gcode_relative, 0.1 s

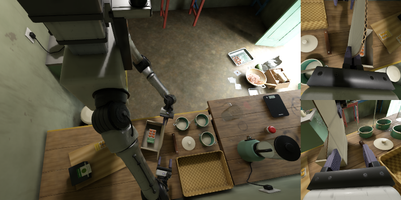R 278 -403 160, 31 94 -17, 95 -31 0, 61. L 305 -161 199, -26 -78 -57, -95 32 1, 3. Base. Camera 140 -373 1192, 8 37 -93, 99 -11 4

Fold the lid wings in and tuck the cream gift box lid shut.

T1 G91 G1 X-7.6 Y5.3 Z0.0
T2 G91 G1 X0.0 Y0.0 Z0.0 A0.0 B0.0 C0.0 S0.0
